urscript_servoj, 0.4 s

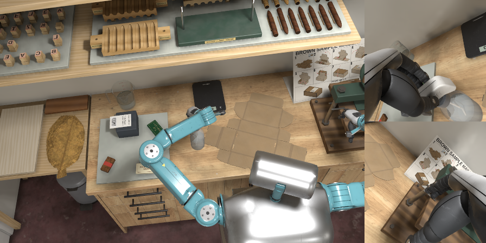R joints 18 80 27 130 86 -99 35, 354 -388 322, 0 0 -100, 100 0 0, 96, tips 15 -12 123, 21 106 124, 4 106 125. L joints 117 44 -105 109 68 -88 95, 519 236 243, -1 1 -100, -86 -51 0, 18, tips 16 -31 124, 21 -64 125, 4 -64 125. Torso joints 381. Base. Camera -374 266 1676, 54 2 -84, -9 -99 -8
servoj([0.3157, 1.4007, 0.4767, 2.2676, 1.4927, -1.7219, 0.6167]) # right
rq_move(0) # right
set_thumb([0.015, -0.012, 0.123]) # right
set_index([0.021, 0.106, 0.124]) # right
set_middle([0.004, 0.106, 0.125]) # right
servoj([2.0354, 0.7601, -1.8407, 1.9022, 1.1954, -1.5429, 1.6605]) # left
rq_move(207) # left
set_thumb([0.016, -0.031, 0.124]) # left
set_index([0.021, -0.064, 0.125]) # left
set_middle([0.004, -0.064, 0.125]) # left
set_torso([0.381])
set_base([0.000, 0.000, 0.0000])

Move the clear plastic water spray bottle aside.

servoj([0.3154, 1.3969, 0.4798, 2.2677, 1.4918, -1.7258, 0.6151]) # right
servoj([1.9542, 0.6985, -1.8088, 1.5492, 1.1837, -1.3362, 1.2920]) # left
rq_move(247) # left
set_thumb([0.018, -0.055, 0.114]) # left
set_index([0.020, -0.046, 0.119]) # left
set_middle([0.004, -0.055, 0.121]) # left
set_base([0.000, 0.000, -0.0001])
